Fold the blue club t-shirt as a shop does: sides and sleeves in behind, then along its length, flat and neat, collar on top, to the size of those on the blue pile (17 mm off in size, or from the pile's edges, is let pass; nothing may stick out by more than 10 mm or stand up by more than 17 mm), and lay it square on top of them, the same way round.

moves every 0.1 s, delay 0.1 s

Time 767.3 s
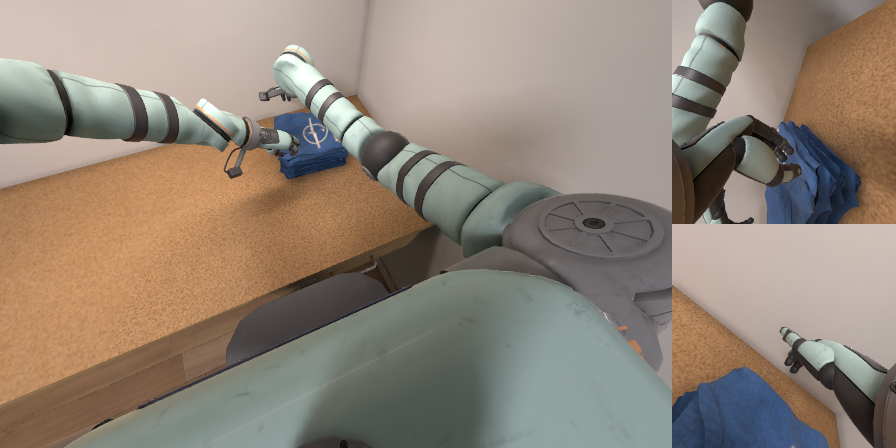C565 R467616405495600503474496596000t554580567i520568588m504571594e525577325 L469612359504592539403513478014t513474604i517447605m503447605e417528290

R510488500494509498500 L488493509492497498500
R511488500494509498500 L488494510492497498500
R512489500493509498500 L487496511492498498500e510512505
R513490500493509498500 L487497512493498498500e506519505
R513490500494508499500 L487499512493498498500e507523504
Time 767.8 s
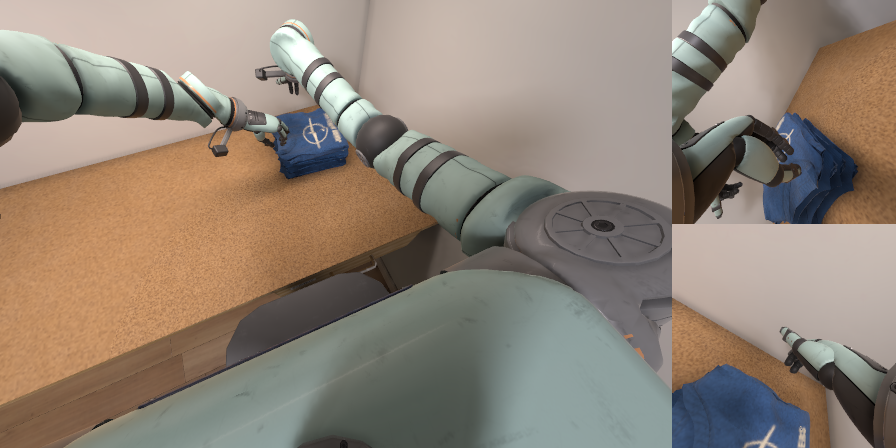C565 R473610406498600491491509599000t554580567i520568588m504571594e522570327 L463609365507597524405514472014t513474604i517447605m503447605e424527292

R513491500495508499500 L489499512494498498500e508526504
R513493500495507498500 L491500510495498498500e506529503
R511494500496505498500 L492500508497498499500
R508495499497504499500 L493500506498498499500
R506496498498503499500 L496500503498499499500
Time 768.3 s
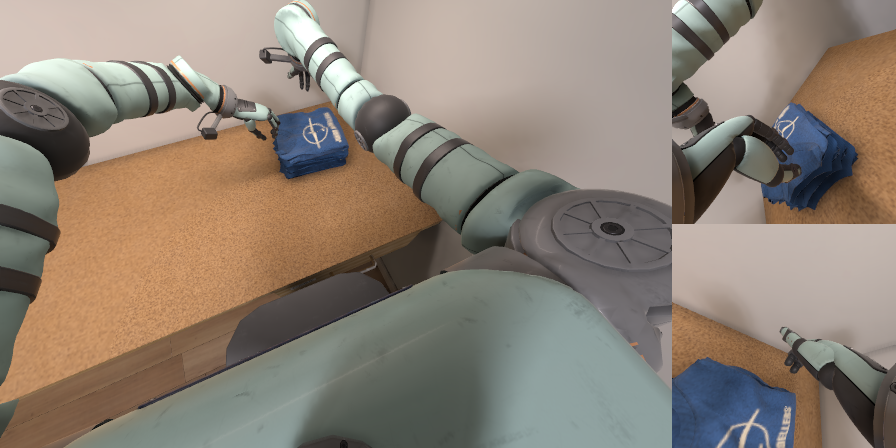C566 R479607407498598481505519598000t554580567i520568588m504571594e521564330 L457609371510599514407514467014t513474604i517447605m503447605e427539294

R504497498499502499500 L498499500
R503497497500501500500
hold
hold
hold
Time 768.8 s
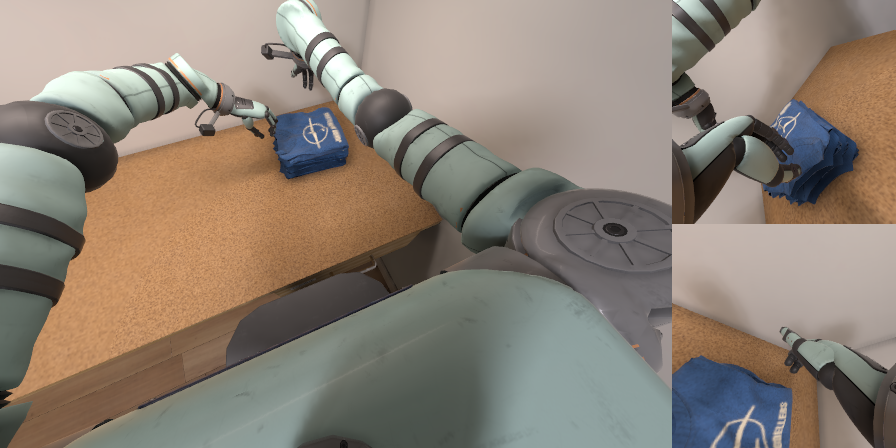C566 R481606407498598479508521597000t554580567i520568588m504571594e521562330 L455610372511599512407514466014t513474604i517447605m503447605e429543294

hold
hold
R502498496
L500498496
hold
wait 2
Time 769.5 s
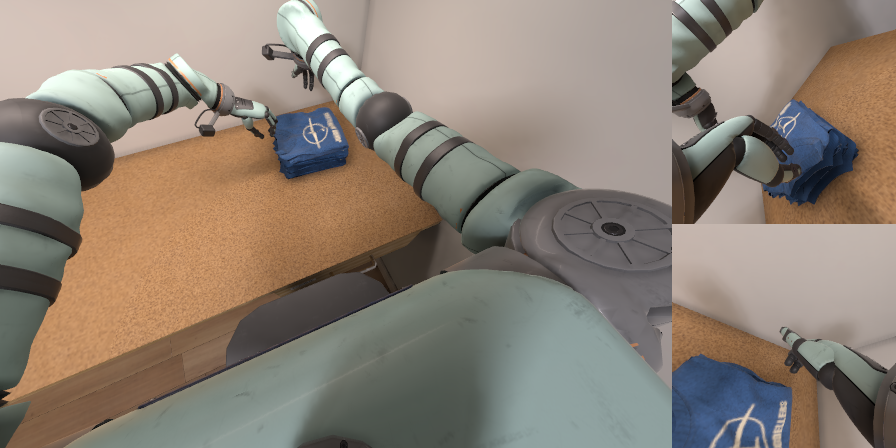C565 R481606407498598479508521597000t554580567i520568588m504571594e522563330 L455610372511599512407514466014t513474604i517447605m503447605e429543294

L502498497
L505499497e500506499
R501498497 L509500497501500501500e499504499
L512500497503499502500
L516501497504499502500
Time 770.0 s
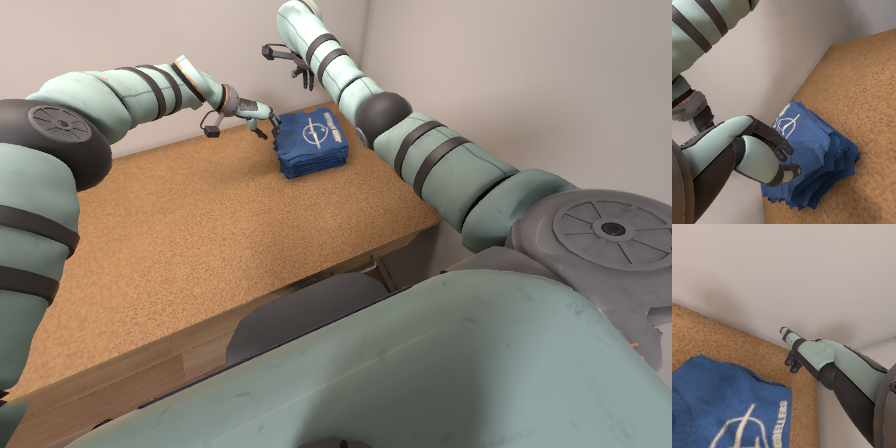C566 R481606407498598479508521597000t554580567i520568588m504571594e522563330 L458610372509599513407513466014t513474604i517447605m503447605e428543294

L518502497504500502500e502501500
L518504497504500502500
L517505498505499502500
L516506498505499502500
L514507497504499502500
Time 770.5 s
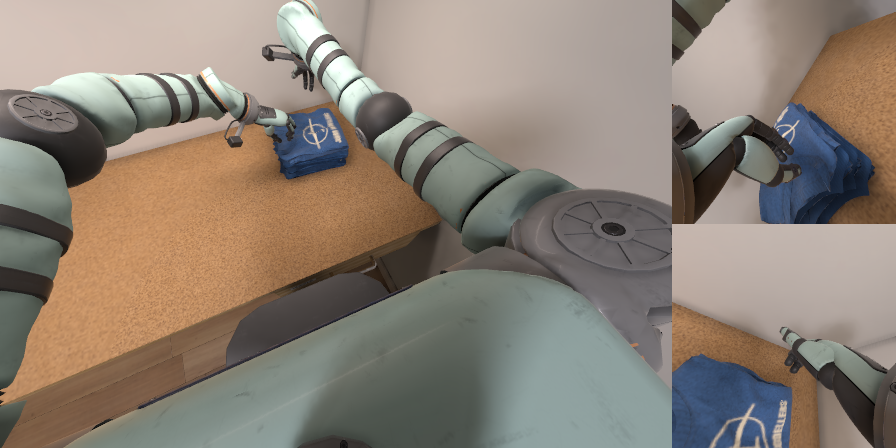C565 R481607407498598479508521597000t554580567i520568588m504571594e522563330 L467614372505598521407512466014t513474604i517447605m503447605e428541294

L511508497504499502500
L509509498505500502500
L507510498505500502500
L505510497504500502500
L503509497503499502500
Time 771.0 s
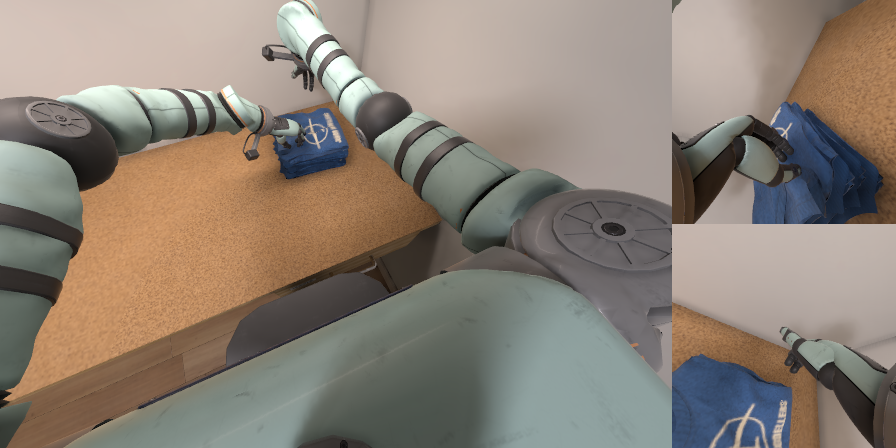C565 R481607407498598479508521597000t554580567i520568588m504571594e522563330 L472620372501596529407511466014t513474604i517447605m503447605e430542294

L502507498503499501500
L501504498502500501500
L500502498501500501500
hold
L500499498
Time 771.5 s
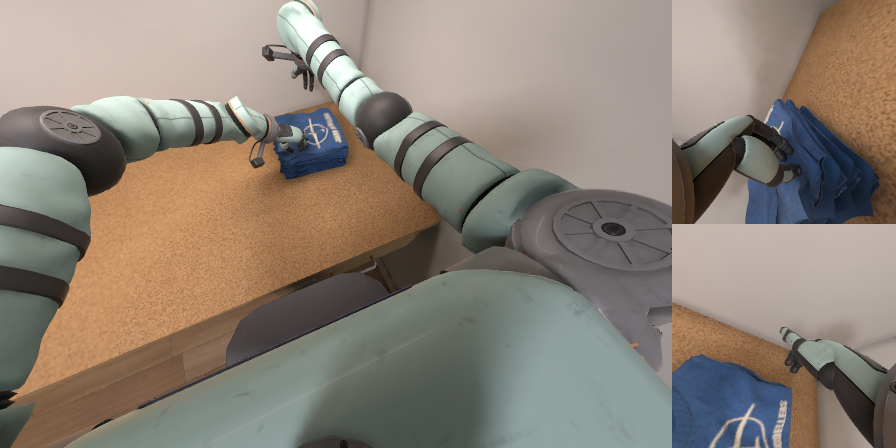C565 R481607407498598479508521597000t554580567i520568588m504571594e522563330 L473623372498595532407510465014t513474604i517447605m503447605e430545294

L500498497t500501500
L501498496
L501498495
L501498495
L501498495t499500500
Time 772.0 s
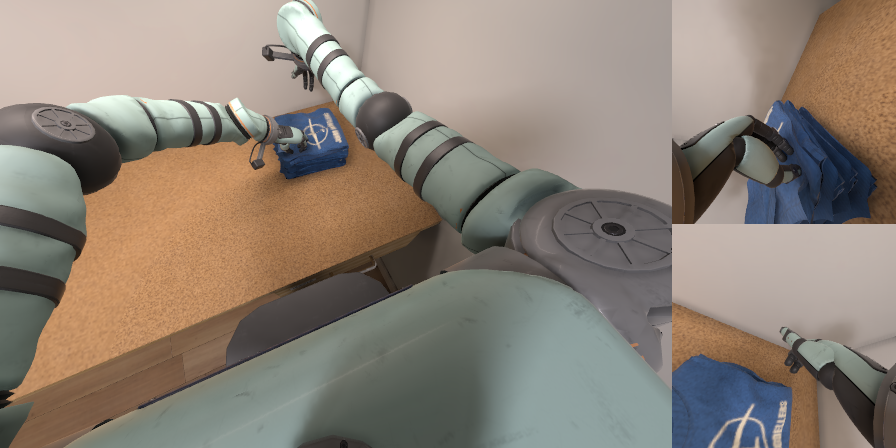C565 R481607407498598479508521597000t554580567i520568588m504571594e522563330 L473623371498595532407510465014t513474604i517447605m503447605e429544294

L501499495
L501499495
L501498495i501500500
L501498495t501500500
L501499495
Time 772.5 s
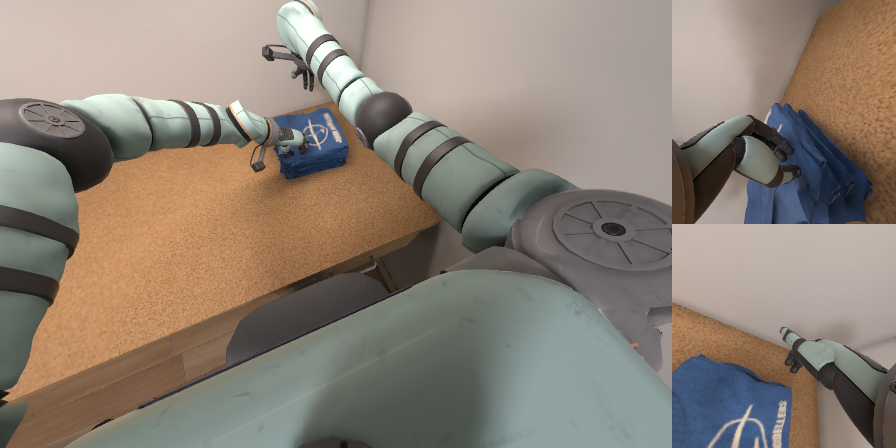C565 R481607407498598479508521597000t554580567i520568588m504571594e522563330 L474623369498595532407510465014t512474604i518447605m503447605e428543294

hold
hold
L501498498i499500500
Lt501500500
L500498498
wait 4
L500499499
hold
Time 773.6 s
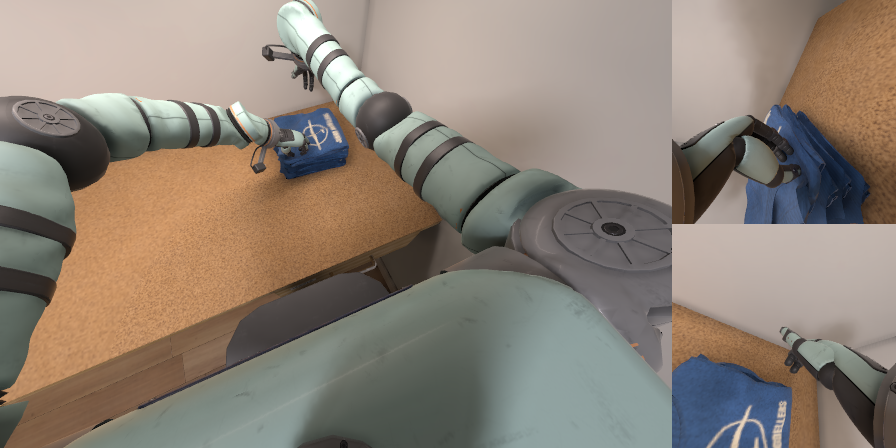C565 R481607407498598479508521597000t554580567i520568588m504571594e522563330 L474623369498595532407510465014t513474604i517447605m503447605e428542294

hold
hold
R500498497 L500498499502500500500
R498499497501499500500 L500498498504500501500
R497500497502498500500 L500499497506499502500
R496500497503497500500 L500499497508499502500
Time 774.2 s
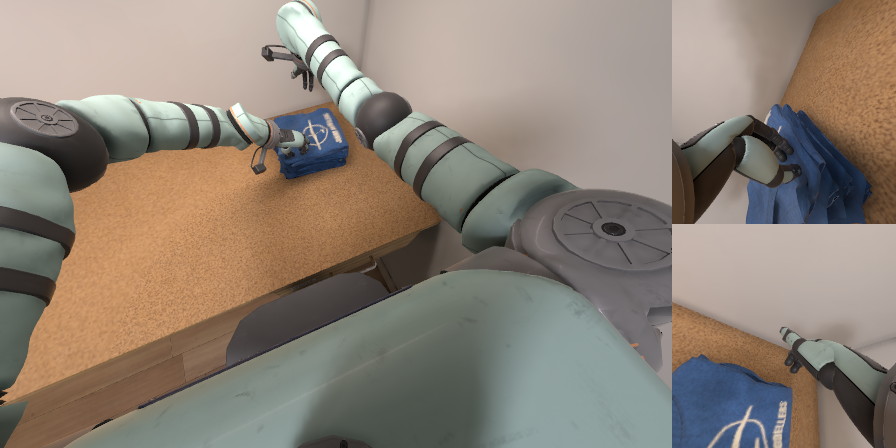C565 R481607407498598480508520598000t554580567i520568588m504571594e521563330 L474623369498594535407510466014t513474604i517447605m503447605e427542294

R494501497504496500500 L500500497510499503500
R492504497504495500500 L501500498511499504500
R492505497505494500500 L501500498511499503500
R492505497505493500500 L501500497511499503500
R493507498505494500500 L501500497511499504500t499500500
